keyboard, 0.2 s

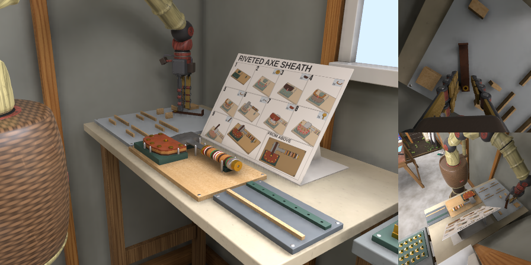R -63 333 1354, 0 100 0, -33 0 -94, 31. Base. Camera 371, 0 32 95, 100 0 0

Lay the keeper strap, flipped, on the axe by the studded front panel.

> f1
